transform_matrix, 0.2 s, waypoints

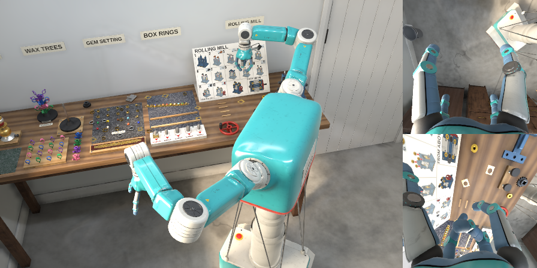R 351 -492 224, 0 1 -100, -11 99 1, 70, tips 0 -100 104, 15 0 123, 0 -17 79, -15 0 123. L 346 431 227, 1 1 -100, 0 -100 -1, 126, tips 0 73 123, 73 0 123, 0 -73 123, -73 0 123. Base. Camera -243 1041 1252, 37 -65 -67, -89 -46 -5
right matrix: -0.994 -0.114 0.001 0.351 -0.114 0.994 0.006 -0.492 -0.002 0.006 -1.000 0.224; gripper: 0.070; thumb: 0.000 -0.100 0.104; index: 0.015 0.000 0.123; middle: 0.000 -0.017 0.079; ring: -0.015 0.000 0.123
left matrix: 1.000 0.000 0.008 0.346 0.000 -1.000 0.005 0.431 0.008 -0.005 -1.000 0.227; gripper: 0.126; thumb: 0.000 0.073 0.123; index: 0.073 0.000 0.123; middle: 0.000 -0.073 0.123; ring: -0.073 0.000 0.123
base: 0.000 0.000 0.000

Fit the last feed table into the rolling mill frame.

right matrix: -0.993 -0.114 -0.001 0.352 -0.114 0.993 0.005 -0.491 0.000 0.005 -1.000 0.225; gripper: 0.069; middle: 0.000 -0.018 0.080; ring: -0.016 0.000 0.123
left matrix: 1.000 0.000 0.007 0.346 0.000 -1.000 0.004 0.432 0.007 -0.004 -1.000 0.227
base: 0.055 0.001 0.090
